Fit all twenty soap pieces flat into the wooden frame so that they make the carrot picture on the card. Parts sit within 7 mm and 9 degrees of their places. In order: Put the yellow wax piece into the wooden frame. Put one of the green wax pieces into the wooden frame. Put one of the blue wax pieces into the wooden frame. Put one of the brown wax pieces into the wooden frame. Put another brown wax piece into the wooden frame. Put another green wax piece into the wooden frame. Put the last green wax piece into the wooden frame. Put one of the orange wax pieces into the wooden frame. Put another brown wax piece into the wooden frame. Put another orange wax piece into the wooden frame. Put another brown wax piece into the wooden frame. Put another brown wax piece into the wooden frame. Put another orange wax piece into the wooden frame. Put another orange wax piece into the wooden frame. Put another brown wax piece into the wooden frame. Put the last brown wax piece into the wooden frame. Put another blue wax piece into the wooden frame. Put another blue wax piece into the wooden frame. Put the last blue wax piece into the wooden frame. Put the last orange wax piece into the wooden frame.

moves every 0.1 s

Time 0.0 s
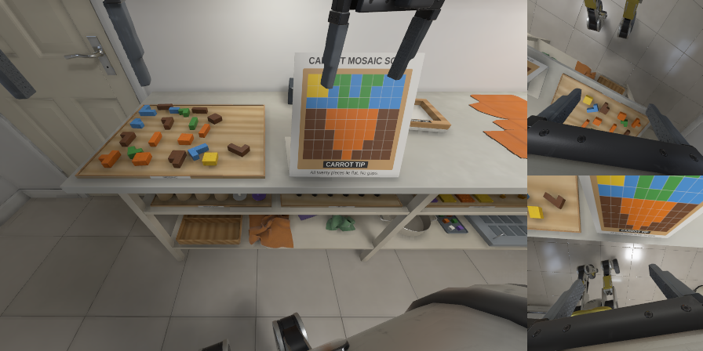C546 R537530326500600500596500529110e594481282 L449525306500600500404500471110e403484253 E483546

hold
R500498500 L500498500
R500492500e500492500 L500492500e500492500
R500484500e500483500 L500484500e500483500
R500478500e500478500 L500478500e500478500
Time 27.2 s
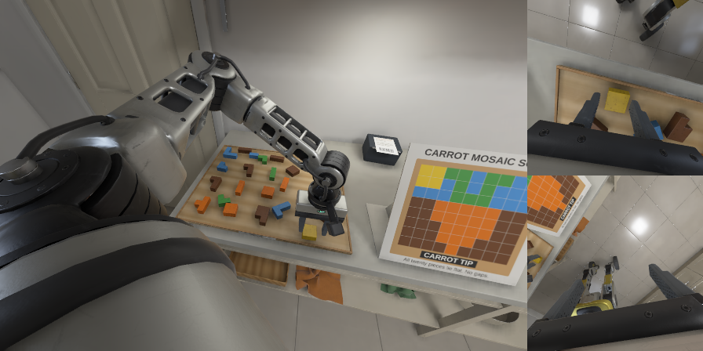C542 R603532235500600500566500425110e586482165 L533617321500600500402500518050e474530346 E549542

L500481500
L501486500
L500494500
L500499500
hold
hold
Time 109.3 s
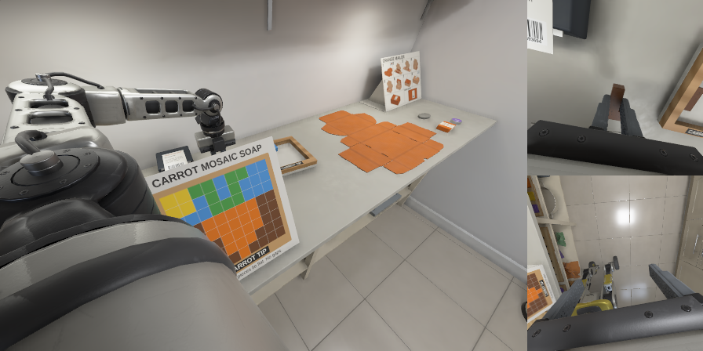C542 R603531235500600500566500425110e586482165 L463607377501600500589499546018e414535327 E549542

L499499499 B523499465
B514500478
R499499500 L498499499
R498499501 L497500499
hold
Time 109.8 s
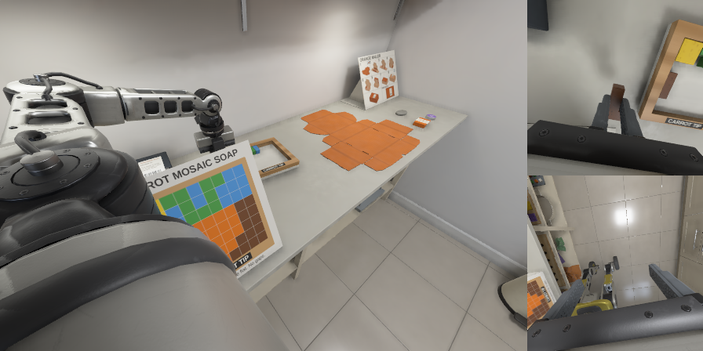C542 R603531235500600500566500425110e586482165 L463607377501600500589499546018e414535327 E549542

R500500500 L500500500500499500500
hold
hold
hold
L511500510
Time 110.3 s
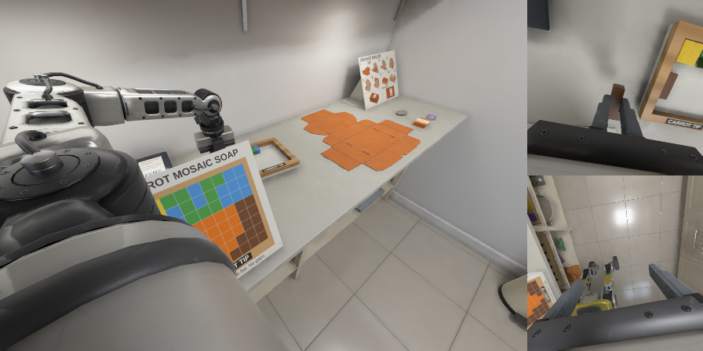C542 R603531235500600500566500425110e586482165 L463607378501600500588499547018e414535327 E549542

L522500521
L529500528
L531501530
L530501528
L527502525
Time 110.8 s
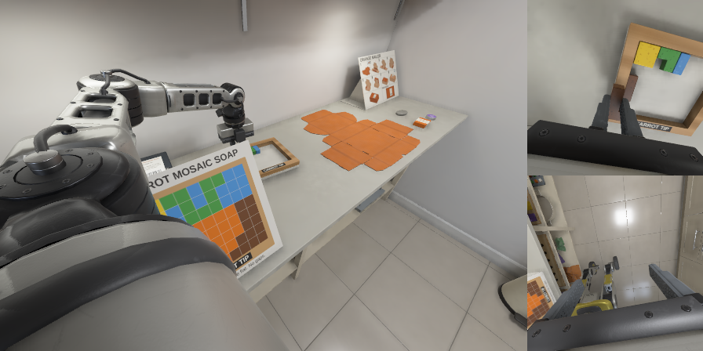C542 R603531235500600500566500425110e586482165 L477607391501600500589499546018e430536338 E549542

L523503522
L519504518501499500500
L514506513
L509509509
L504510505
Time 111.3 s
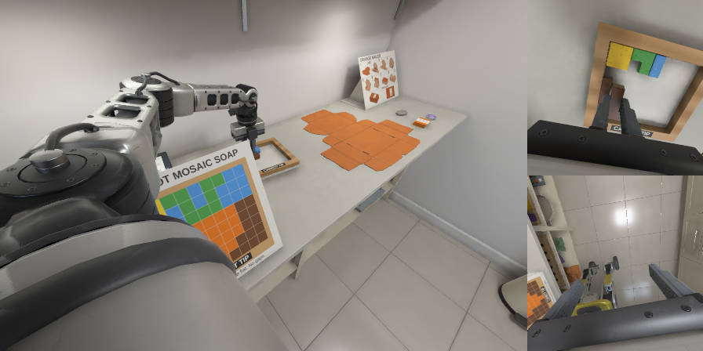C542 R603531235500600500566500425110e586482165 L487611400501600500588499547018e443539344 E549542

L501508502
L500505500
hold
hold
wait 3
L499499500
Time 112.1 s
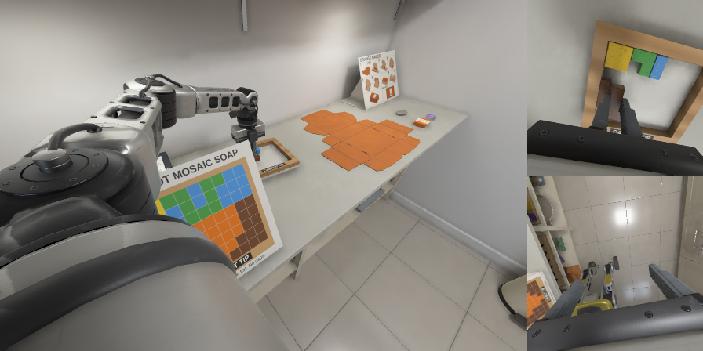C542 R603531235500600500566500425110e586482165 L487613400501600500588499547018e444540344 E549542

hold
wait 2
L500501499
L501503499
L500505500500501500500
L500506500
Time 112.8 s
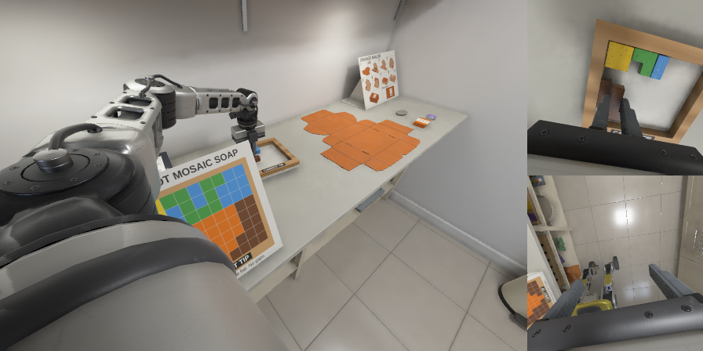C542 R603531235500600500566500425110e586482165 L487614400501600500588499547018e444540344 E549542

L500506500
L501505500
L500505500
L499505500
L499505499
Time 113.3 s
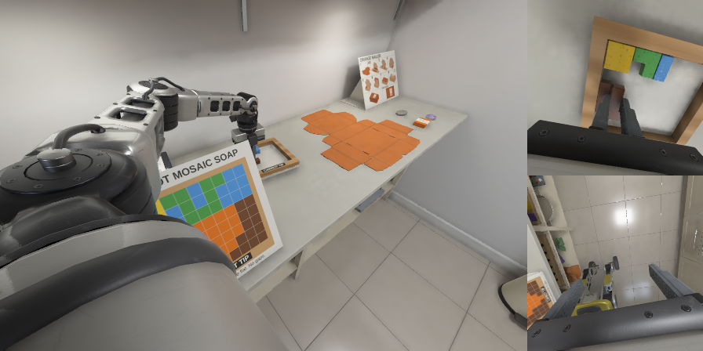C542 R603531235500600500566500425110e586482165 L486617400501600500589499546018e445541344 E549542

L499504499
hold
L500501500
hold
hold
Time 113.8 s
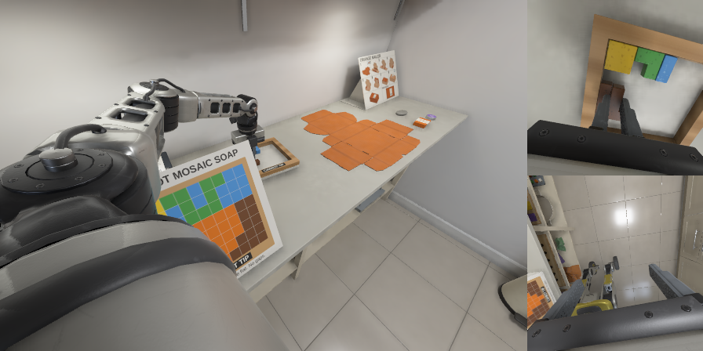C542 R603531235500600500566500425110e586482165 L486618400501600500589499546018e445541344 E549542

L500500500500500500510
L500500500500500500507
hold
hold
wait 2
L497488497500501500525
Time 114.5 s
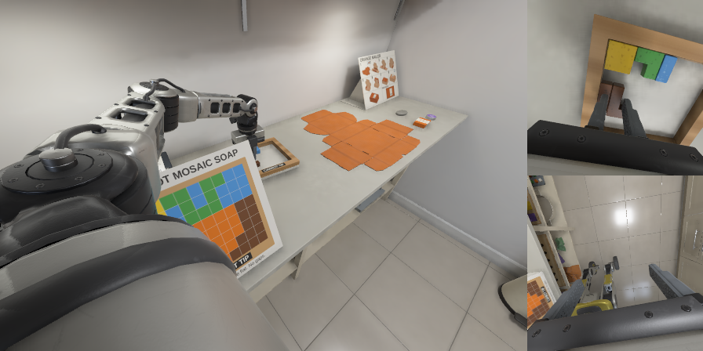C542 R603531235500600500566500425110e586482165 L486618400501600500589499546025e445541344 E549542

L491477492500503500500
L479473481500507500500
L467476469500511500500
L461480463500513500500
L461483462499514500500
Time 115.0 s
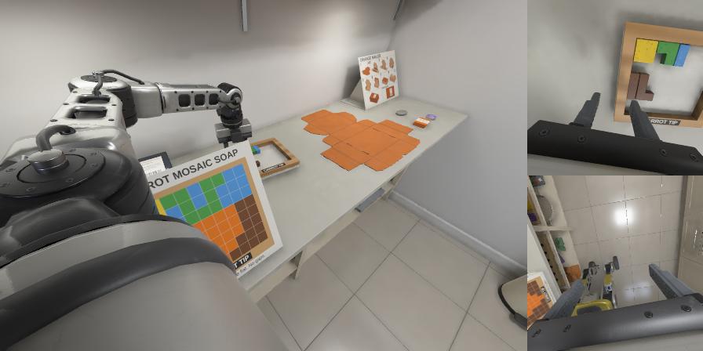C542 R603531235500600500566500425110e586482165 L474606388501600501594499533050e425536335 E549542

L467487468499511500500
L476491476499507500500
L487496487
L496499496
hold
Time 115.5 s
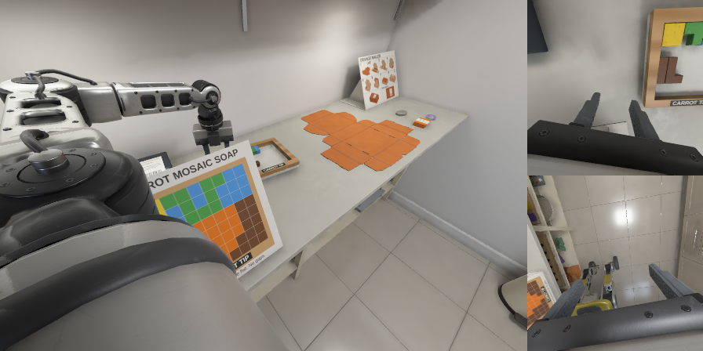C542 R603531235500600500566500425110e586482165 L463601377501600500598499522050e413534326 E549542

L500500500500500500500
hold
B499500501
B496500506
B490500515
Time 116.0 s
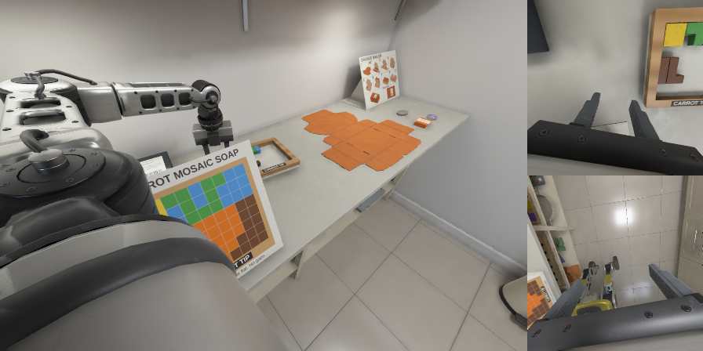C542 R603531235500600500566500425110e586482165 L463601377501600500598499522050e412534326 E549542

B483500526
R498499500 L498500499 B476499537
B470498546
L498499500 B464498555
B459498562
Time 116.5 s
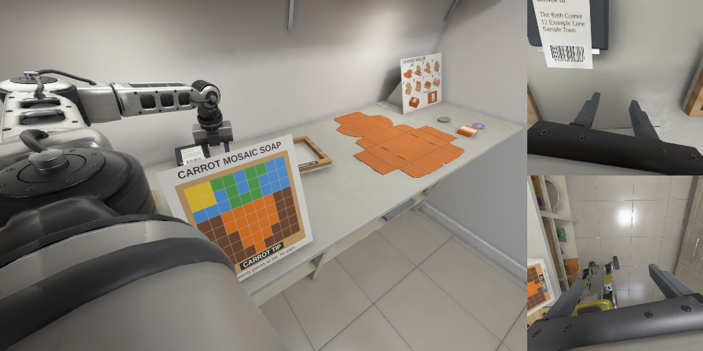C542 R603531235500600500566500425110e586482165 L462601377501600500598499522050e412534326 E549542

R499500500 B455498569
L499500499 B452497574
R500500500 B450496577
B449496578
B449496579
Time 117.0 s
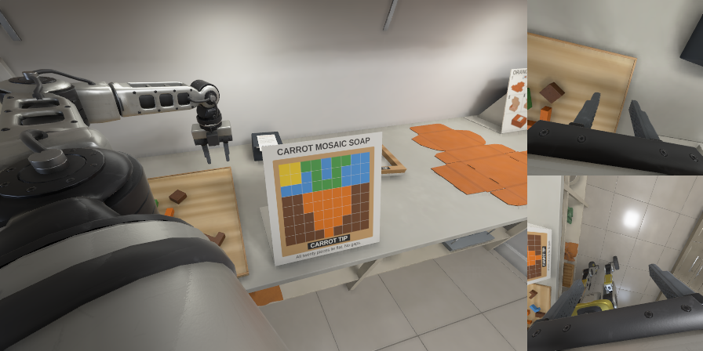C542 R603531236500600500566500425110e586482166 L462601377501600500598499522050e412534325 E549542

B450496578
B451497575
B454497571
B458497565
B463498558
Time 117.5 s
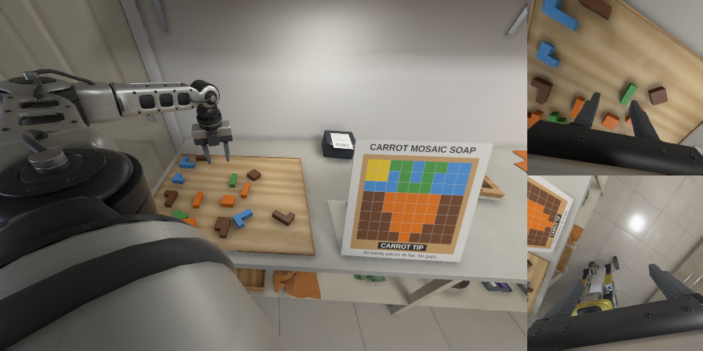C542 R603531236500600500566500425110e586482166 L462601377501600500598499522050e413534325 E549542

L502500500 B468499550
B474499541
R501500500 B480499530
R502501499 L502500500 B487500520
B494500509
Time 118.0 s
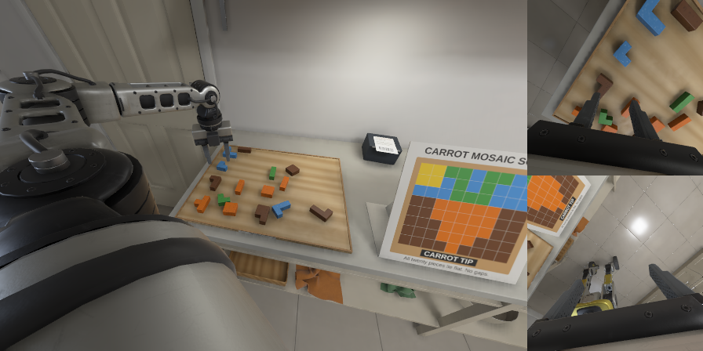C542 R603531236500600500566500425110e586482166 L462601377501600500598499522050e412534325 E549542

R501500500 L502500501
hold
hold
R499500500
hold
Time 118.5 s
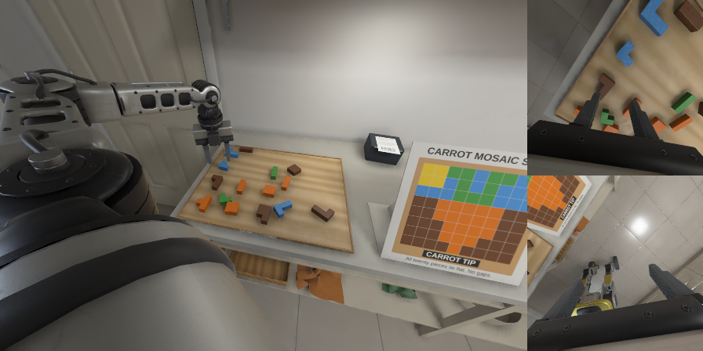C542 R603531235500600500566500425110e586482165 L463601377501600500598499522050e413534326 E549542

hold
hold
L504505485
L508511469
L511517454500501500500
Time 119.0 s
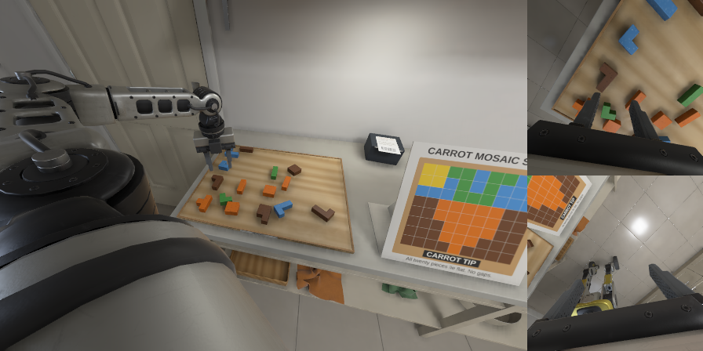C542 R603531235500600500566500425110e586482165 L465604369501600501598499522050e411534324 E549542

L513521447
L512522454
L509520468
L504512484
L501504495
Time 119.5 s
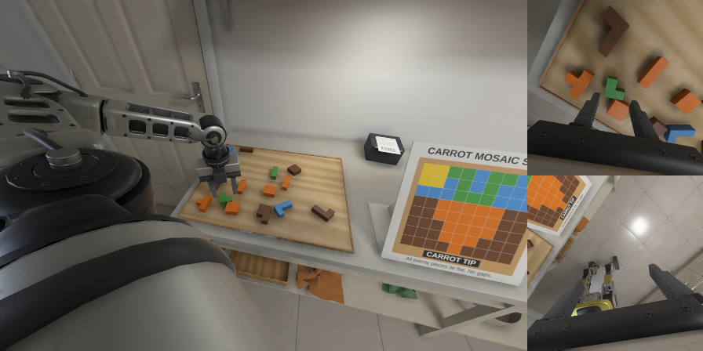C542 R603531235500600500566500425110e586482165 L470613351501600500598499521050e408532321 E549542

hold
L500500500
L500502500500501500500
L500509501
L500516501
L500518501
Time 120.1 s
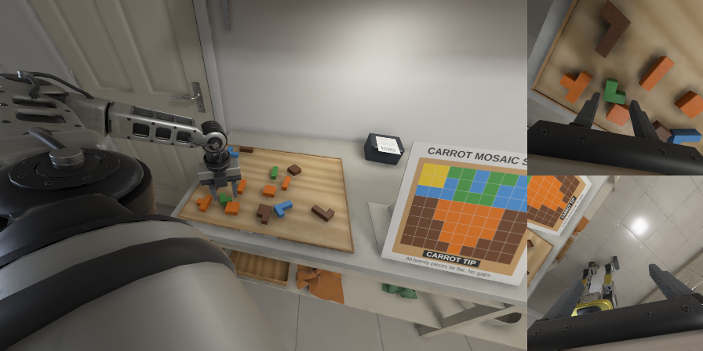C542 R603531235500600500566500425110e586482165 L470618351501600500598499520050e409533322 E549542

L500515500
L500508500
L500503500
hold
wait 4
L501500500
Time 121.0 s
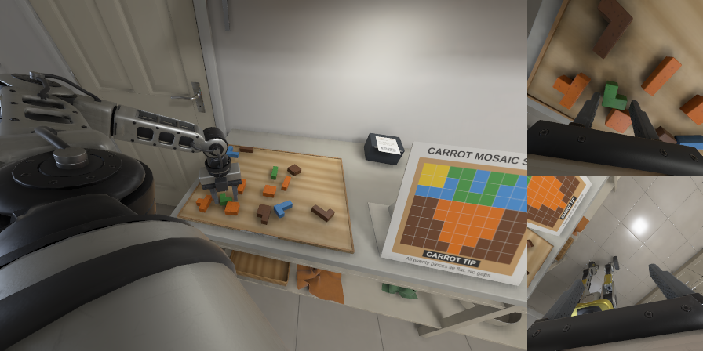C542 R603531235500600500566500425110e586482165 L470621351501600500598499520050e411533324 E549542

hold
hold
hold
L500500500500500500460
L500500500500500500460
L500500500500500500461
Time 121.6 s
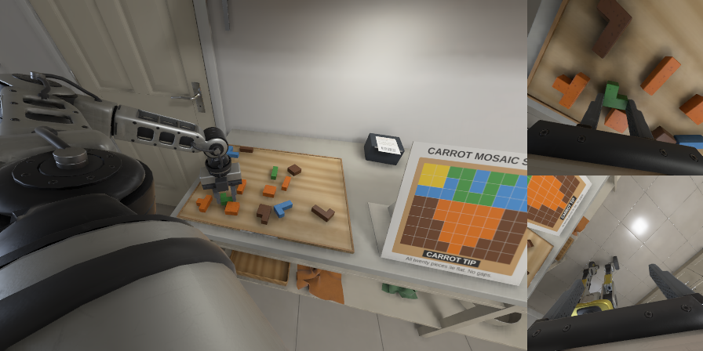C542 R603531235500600500566500425110e586482165 L470621351501600500598499520038e411533324 E549542

hold
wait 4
L499485501500503500500
L498470504500509500500
L496469514500522500500e494501494
L494478525500535500500e499503499
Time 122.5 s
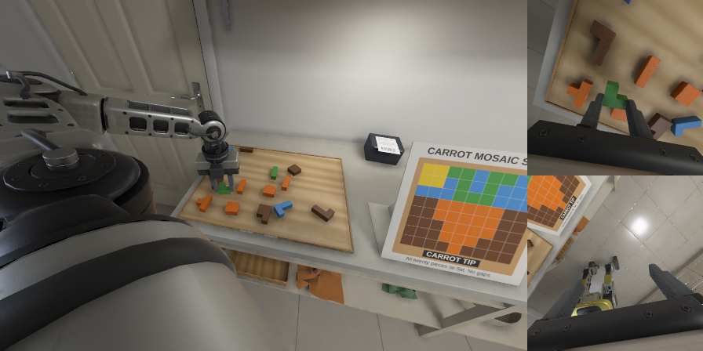C542 R603531235500600500566500425110e586482166 L468611355501600500600499496038e408533321 E549542

L492487530500541500500e503502503
L492492530501543500500e505502506
L492495531501544500500
L492497532501543500500
L492499530501535500500
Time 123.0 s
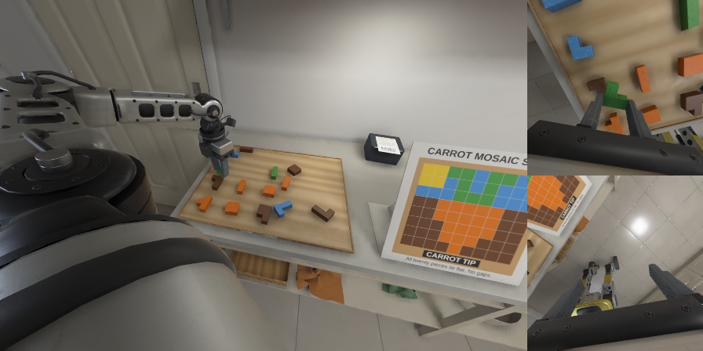C542 R603531235500600500566500425110e586482165 L464607372502600500568499427038e411534324 E549542

L493500526501526500500
L495500516501515500500
hold
hold
hold
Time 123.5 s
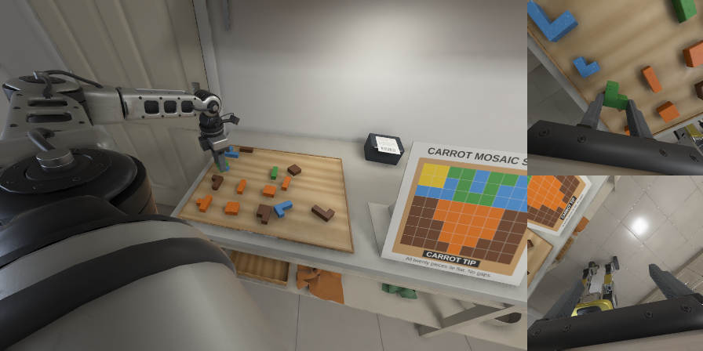C542 R603531235500600500566500425110e586482165 L462607378502600500554499416038e414534327 E549542

B502500498
B506500491
B513500480
L502500500 B521499469
R502501500 B527499460
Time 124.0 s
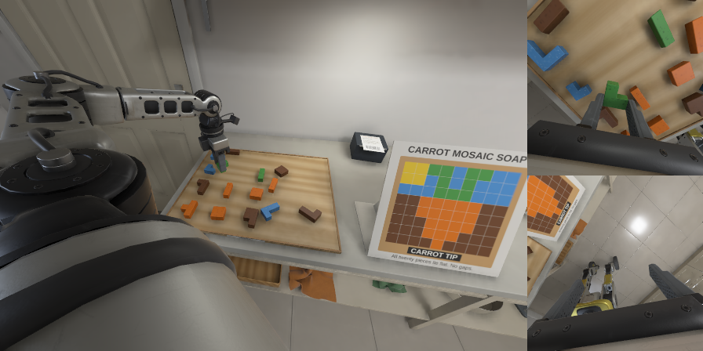C542 R603531235500600500566500425110e586482166 L463607378502600500554499416038e411534325 E549542

L502500501500501501500 B533499452
B538498444
R500500500 L501500501 B543497436
L502500500 B547497430
B550497426
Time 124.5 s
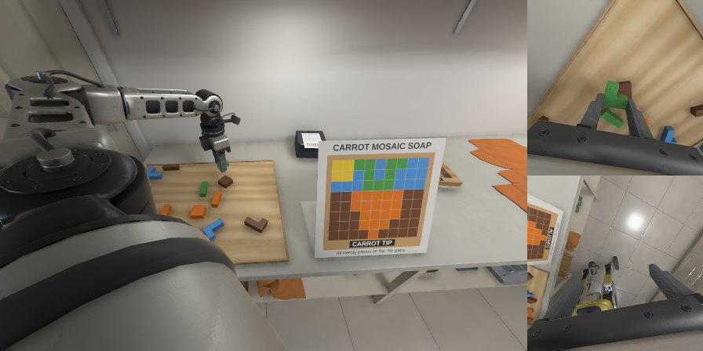C542 R603531235500600500566500425110e586482166 L463607378501600500553500415038e409534323 E549542

B552496423
B553496421
R501500499 L501499500 B553496420
B553496420
B552496422
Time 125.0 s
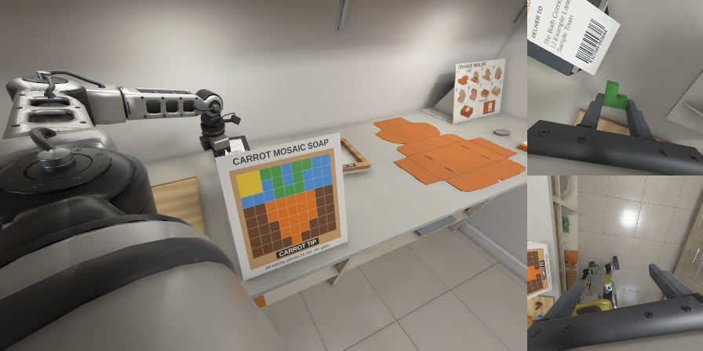C542 R603531235500600500566500425110e586482166 L463607378501600500553500415038e409534323 E549542

B549497426
B546497432
B542497438
L499500499 B537498444
B532499452
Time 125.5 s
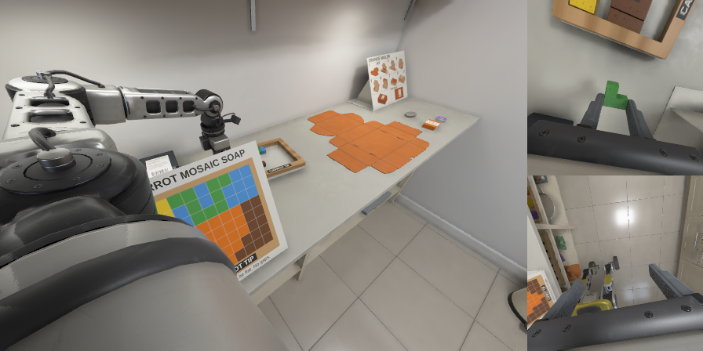C542 R603531235500600500566500425110e585482165 L463607378501600500553500415038e411534324 E549542

B526499461
R499500500 B519499471
L499499499 B512500481
R499499500 L498499499 B506500491
R498499501 L497500500500499499500 B509500498
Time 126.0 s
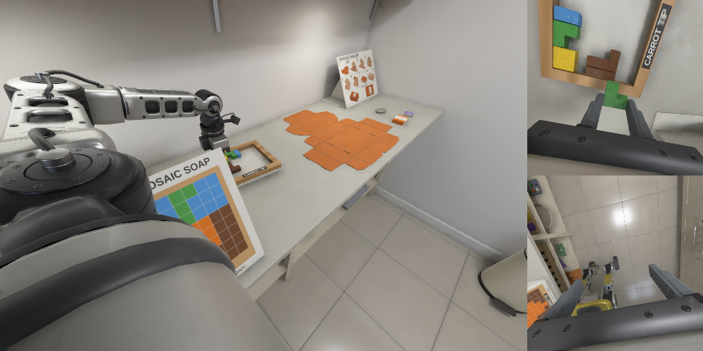C542 R603531235500600500566500425110e586482165 L463607378501600500553500415038e414534327 E549542

B521500501
B536500501
B545500500
B544500500
B534500500
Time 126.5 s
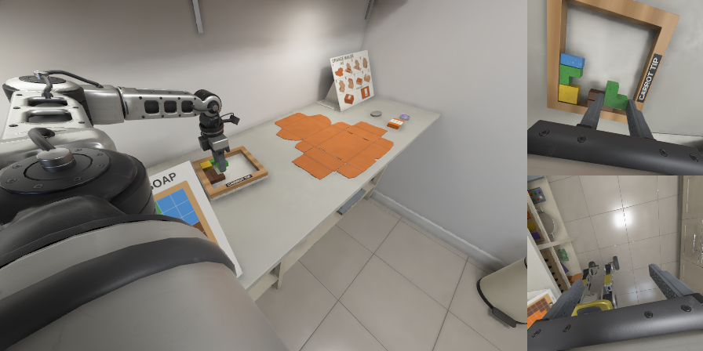C542 R603531235500600500566500425110e584482164 L462607377501600500554499416038e412534325 E549542

B518500500
hold
hold
hold
hold
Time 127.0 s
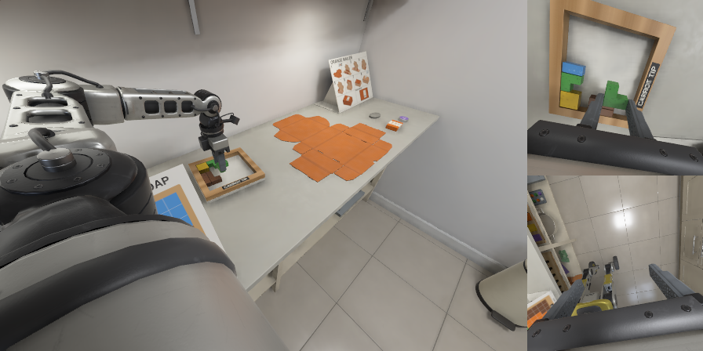C542 R603531235500600500566500425110e586482165 L463607378502600500554499416038e414534327 E549542

hold
hold
L499500514
L498501530
L497502537500501500500
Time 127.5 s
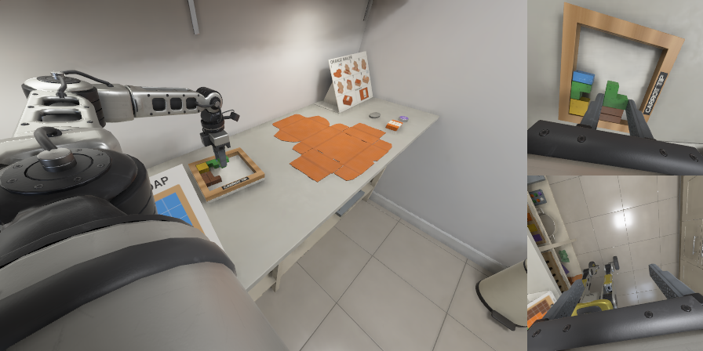C542 R603531235500600500566500425110e586482165 L462608386502600500554499416038e417535330 E549542

L497502537
L497502534
L497503529
L498505522
L499508516
